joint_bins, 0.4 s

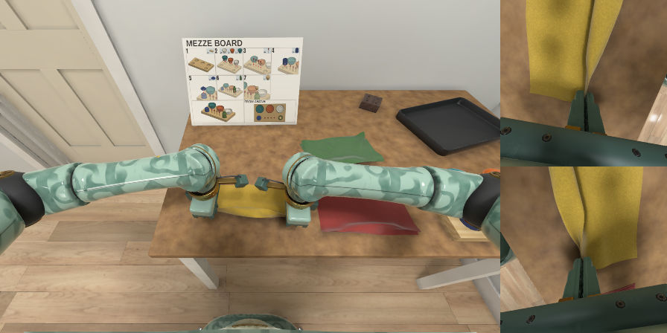R joints 67 33 -86 117 90 -109 32, 391 -108 31, 10 -1 -99, 99 -7 10, 2. L joints 67 32 -84 113 91 -107 18, 410 101 32, 10 -2 -100, -99 9 -10, 2. Torso joints 315. Base. Head 0 52. Camera 150 0 544, 62 0 -78, 0 -100 0

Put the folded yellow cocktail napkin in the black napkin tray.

131 129 131 131 133 123 131 10 132 129 129 131 132 125 131 9 128 128 128 128 128 128
